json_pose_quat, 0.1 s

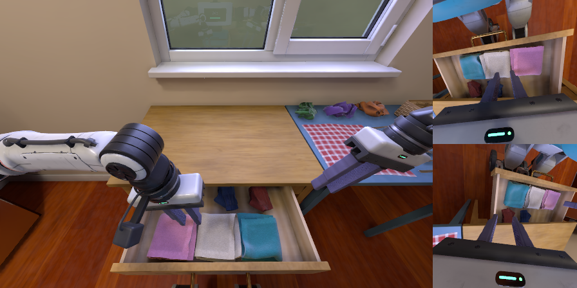R 349 -281 941, 0 33 -94, 0 94 33, 42. L 288 66 882, -1 -17 -99, 0 99 -17, 30. Base. Head 0 45. Camera 154 0 1289, 70 0 -71, 0 -100 0
{"right": {"position": [0.349, -0.281, 0.941], "rotation": [0.002, -0.001, -0.986, -0.169], "gripper": 0.042}, "left": {"position": [0.288, 0.066, 0.882], "rotation": [0.005, -0.002, -0.996, 0.085], "gripper": 0.030}, "base": [0.000, 0.000, 0.000], "head": [-0.001, 0.787]}

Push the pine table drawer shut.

{"right": {"position": [0.347, -0.281, 0.942], "rotation": [0.000, -0.001, -0.986, -0.169]}, "left": {"position": [0.286, 0.066, 0.883], "rotation": [0.002, -0.002, -0.996, 0.085]}, "base": [-0.036, 0.000, 0.000], "head": [-0.001, 0.786]}
